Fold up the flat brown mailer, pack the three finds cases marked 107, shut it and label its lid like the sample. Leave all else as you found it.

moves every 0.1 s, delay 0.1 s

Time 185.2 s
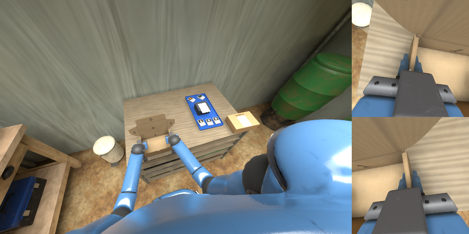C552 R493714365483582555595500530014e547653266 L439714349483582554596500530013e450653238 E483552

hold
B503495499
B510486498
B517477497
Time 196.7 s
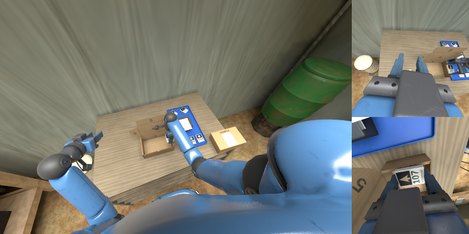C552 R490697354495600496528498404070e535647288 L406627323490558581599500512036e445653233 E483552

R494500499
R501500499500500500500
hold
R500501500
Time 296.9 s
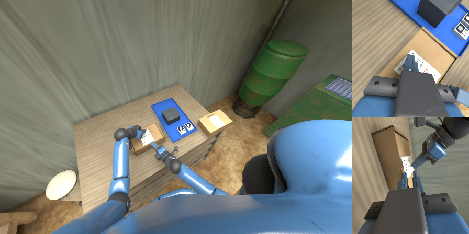C552 R465682335430521568489402519017e567652247 L448686363530576557588500453000e445650252 E483552

R503499505499498498500
R503499506499498498500
R503498506499498498500
R505497508498497496500
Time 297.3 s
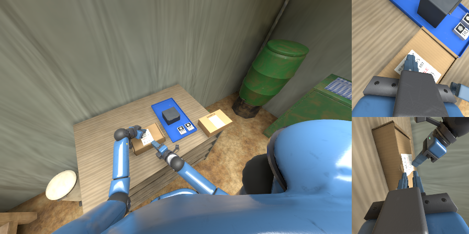C552 R466681337429524566485403520017e567652246 L448686363530576557588500453000e445650252 E483552

R507497510497496495500
R508495514496493493500
R510494519495490491500
R507496524495487489500
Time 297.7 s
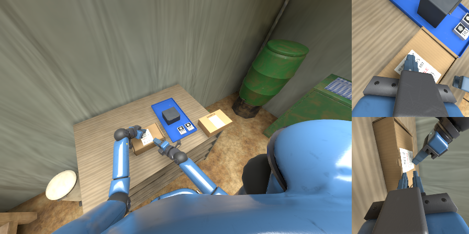C552 R470680342427533560476406523017e564652246 L448686363530576557588500453000e445650252 E483552

R501504527494485487500
R496510525494486488500
R495514518495490492500
R496515510497494495500
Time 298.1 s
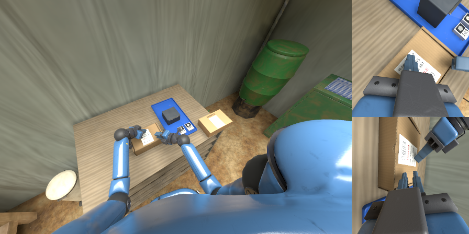C552 R471680352424550541456413523017e553654258 L448686363530576557588500453000e445650251 E483552

R498513504
R500509501 L501503498
L503503494
R500504501 L507503488
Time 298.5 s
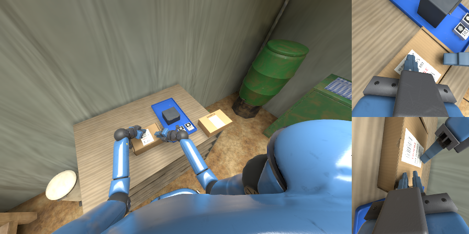C552 R470685355423554535451416522016e550653263 L448686363530576557588500453000e445650251 E483552

L509503484
L511502482
L511502482
L510502483
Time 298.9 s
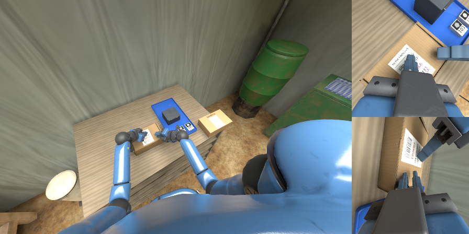C552 R470685355423554535451416522015e551653263 L451686357530576558588501453000e447652245 E483552

L510502483
L510502483
L509501483
L508501485
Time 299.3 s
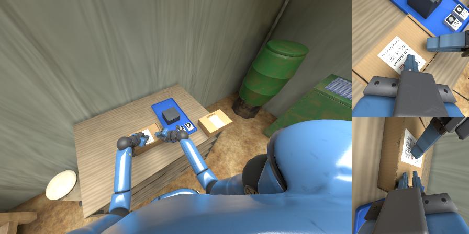C552 R470685355423554535451416522015e551653263 L456686349530576557588501453000e448653237 E483552

L507501489
R502498500 L505501493
R505489500
R507480499 L498493498
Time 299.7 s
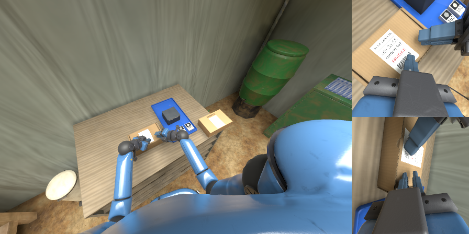C552 R470685355424554535451416522016e551653263 L459686344530576557588500453000e449653232 E483552

R507476498 L494481496
R506481497 L494478496
L497488497
hold
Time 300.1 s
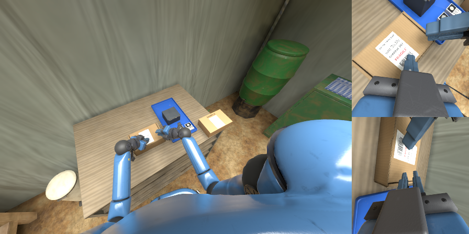C552 R473676354424554536451416523017e551653261 L457680342530577557588500453000e449653231 E483552

R500500501
hold
hold
R513505493494503500540 L506494516507503494540
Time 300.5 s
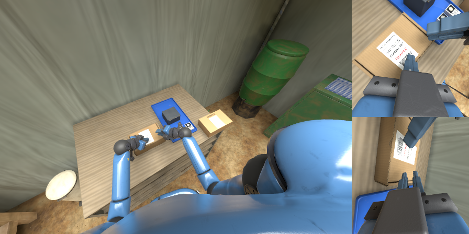C552 R473676354424554536451416523017e552653261 L457680342530577557588500453000e449653231 E483552

R527510485487506500540 L512487533515506488540
R538513479480509502540 L515479545521507484540
R545514475475512503540 L518473552525507480540
R546512475472515504540 L519469554526504478540
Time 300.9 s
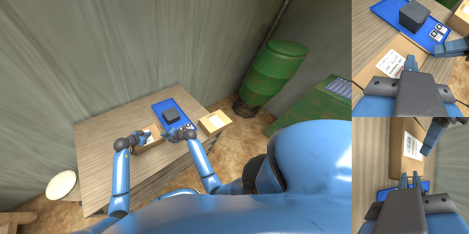C552 R484679348426560531455421542019e554653255 L461674354546559567584496446003e448653237 E483552

R544508479471517505540 L519468553525500478540
R540505487470518506540 L520470551521496479540
R537503496471519507532 L521473549517493480540
R535501508472520508500 L522479547512490482534
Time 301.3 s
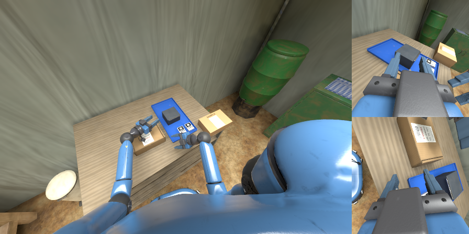C552 R503683340428566522476446581076e554653248 L470661378558514580581490442060e447650252 E483552

R534499519473520508500 L521485546507487484500
R532498528477519507500 L520493542500485487500
R530498532480517505500 L518500537495484490500
R525497528484514504500 L515503528494487492500
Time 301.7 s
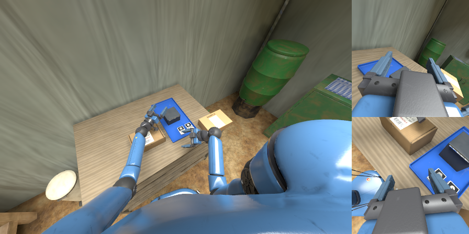C552 R517683345426565518504478597094e553653257 L478654396546492588586478453094e451644267 E483552

R515497517492508502500 L511505516493492496500
R506498508497504501500 L507505507494495498500
R504498505498502500500 L505504504495497498500
R504499506498502500500 L505505504495497499500
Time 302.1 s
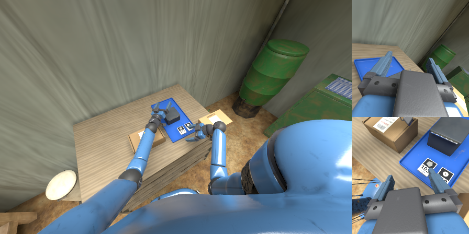C552 R526682355426564518522498597094e554653266 L484656406530498595589465472094e456641272 E483552

R504499507498502500500 L505505505495497499500
R505499507498502501500 L506506505494498499500
R505499507497503501500 L506506505494497499500
R505499506497503500500 L504503505495497499500
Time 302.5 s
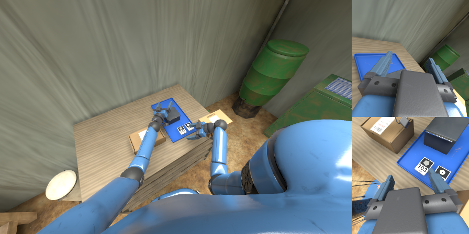C552 R528682358426564519526501597094e555653269 L486659409526505596590461478094e458639275 E483552

R505499505498502500500e502499506 L502501503497498499500e503498503
R504499506498502501500
R504499506497502501500 L500500501
R505498507498502500500
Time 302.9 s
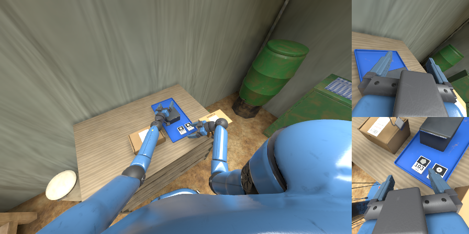C552 R530681361426564519529506595094e556652273 L487660410523509597590459483094e459638276 E483552

R505499507498503500500
R504499506498502501500
R502499502
hold
